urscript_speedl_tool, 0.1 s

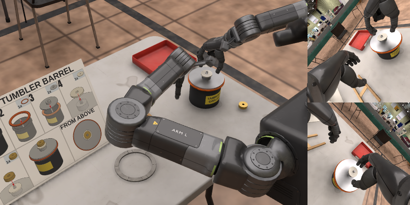R 208 904 1235, -3 100 1, -78 -3 63, 50, tips 15 14 124, 23 80 126, 6 80 126, -10 41 65, -22 40 58. L 77 915 1124, 0 100 5, 19 5 -98, 60, tips 15 -9 125, 21 -84 125, 4 -84 125, -13 -85 122, -27 -87 109. Base. Camera 1062, 0 66 75, 100 -1 0

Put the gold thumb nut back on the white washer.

speedl(in_tool([-0.060, -0.171, -0.007, 0.00, 0.00, 0.00]), a=5) # right
rq_move(121) # right
set_thumb([0.000, 0.000, 0.000]) # right
set_index([0.000, 0.000, 0.000]) # right
set_middle([0.000, 0.000, 0.000]) # right
set_ring([0.000, 0.000, 0.000]) # right
set_little([0.000, 0.000, 0.000]) # right
speedl(in_tool([0.041, -0.042, 0.041, 0.68, 0.15, 0.22]), a=5) # left
rq_move(95) # left
set_thumb([0.000, 0.000, 0.000]) # left
set_index([0.000, 0.000, 0.000]) # left
set_middle([0.000, 0.000, 0.000]) # left
set_ring([0.000, 0.000, 0.000]) # left
set_little([0.000, 0.000, 0.000]) # left
set_base([0.000, 0.000, 0.00])
